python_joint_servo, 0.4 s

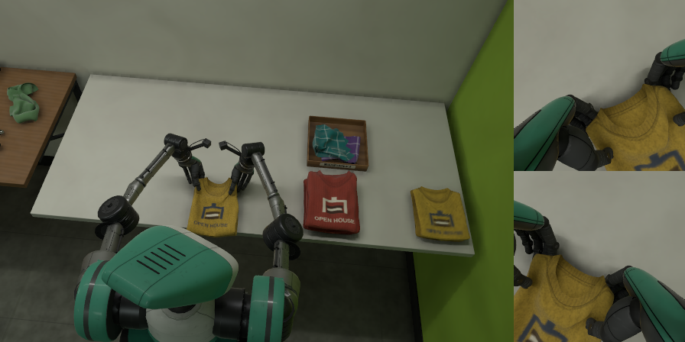R joints 77 7 -56 40 67 -87 33, 599 -41 846, -62 28 -73, 77 5 -63, 30, tips 15 24 124, 21 69 126, 4 69 126, -12 70 122, -27 72 110. L joints 80 13 -65 41 76 -84 31, 606 79 844, -61 -27 -75, -78 4 62, 31, tips 15 -24 125, 21 -70 125, 4 -69 125, -12 -69 122, -28 -72 109. Torso joints 230. Base. Camera -288 -185 2262, 57 3 -82, 9 -100 2
right.servo_j([1.341, 0.129, -0.969, 0.700, 1.163, -1.525, 0.585])
right.gripper.move(0.030)
right.move_thumb(0.015, 0.024, 0.124)
right.move_index(0.021, 0.069, 0.126)
right.move_middle(0.004, 0.069, 0.126)
right.move_ring(-0.012, 0.070, 0.122)
right.move_little(-0.027, 0.072, 0.110)
left.servo_j([1.394, 0.229, -1.138, 0.715, 1.334, -1.472, 0.544])
left.gripper.move(0.031)
left.move_thumb(0.015, -0.024, 0.125)
left.move_index(0.021, -0.070, 0.125)
left.move_middle(0.004, -0.069, 0.125)
left.move_ring(-0.012, -0.069, 0.122)
left.move_little(-0.028, -0.072, 0.109)
torso.move(0.230)
base.move(0.000, 0.000, 0.000)

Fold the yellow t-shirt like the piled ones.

right.servo_j([1.298, 0.255, -0.997, 0.923, 1.115, -1.391, 0.632])
right.move_little(-0.028, 0.072, 0.109)
left.servo_j([1.344, 0.378, -1.130, 0.978, 1.256, -1.331, 0.611])
left.move_index(0.021, -0.070, 0.126)
left.move_middle(0.004, -0.070, 0.125)
left.move_ring(-0.012, -0.070, 0.122)
left.move_little(-0.027, -0.072, 0.109)
